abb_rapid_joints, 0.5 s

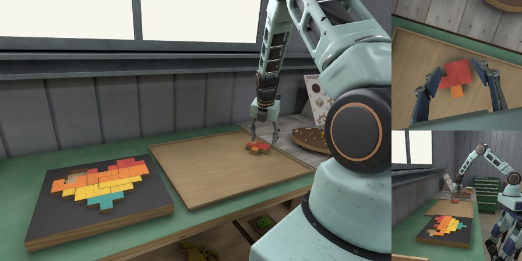R joints 29 45 -15 97 0 21 33, 461 -426 58, 11 -33 -94, -95 -32 0, 75. Torso joints 414. Camera -15 362 438, 70 -60 -37, -64 -77 3
MoveAbsJ [28.6,45.3,-15.4,97.1,0.2,21.5,33.3], vmax, fine, tool0;
g_MoveTo 75.2;
Set_torso [413.9];

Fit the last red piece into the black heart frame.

MoveAbsJ [28.7,46.8,-15.2,97.0,0.5,20.1,33.4], vmax, fine, tool0;
g_MoveTo 49.2;
